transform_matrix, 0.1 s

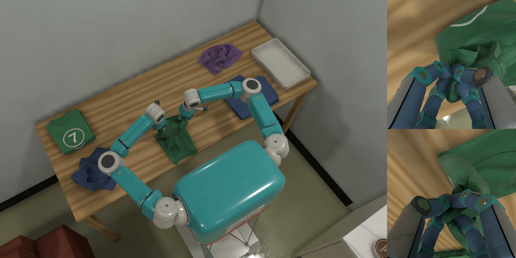R 484 -57 947, 21 10 -97, -25 97 5, 3, tips 0 -6 123, 8 0 121, 0 11 118, -10 0 123. L 498 85 954, 21 -10 -97, 24 -96 15, 0, tips 0 7 123, 8 0 124, 0 -7 124, -12 0 120. Base. Camera -250 329 2351, 40 -24 -88, -52 -86 0
right matrix: -0.944 -0.254 0.211 0.484 -0.237 0.966 0.103 -0.057 -0.230 0.047 -0.972 0.947; gripper: 0.003; thumb: 0.000 -0.006 0.123; index: 0.008 0.000 0.121; middle: 0.000 0.011 0.118; ring: -0.010 0.000 0.123
left matrix: 0.948 0.241 0.210 0.498 0.266 -0.959 -0.101 0.085 0.177 0.152 -0.972 0.954; gripper: 0.000; thumb: 0.000 0.007 0.123; index: 0.008 0.000 0.124; middle: 0.000 -0.007 0.124; ring: -0.012 0.000 0.120
base: 0.000 0.000 0.000

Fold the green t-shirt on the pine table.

right matrix: -0.940 -0.247 0.237 0.481 -0.226 0.968 0.110 -0.056 -0.256 0.050 -0.965 0.939; gripper: 0.000; thumb: 0.000 0.028 0.092; index: -0.029 0.000 0.081; middle: 0.000 -0.020 0.090; ring: 0.031 0.000 0.078
left matrix: 0.945 0.228 0.234 0.492 0.259 -0.959 -0.112 0.087 0.199 0.166 -0.966 0.945; thumb: 0.000 -0.027 0.092; index: -0.034 0.000 0.075; middle: 0.000 0.035 0.075; ring: 0.024 0.000 0.085
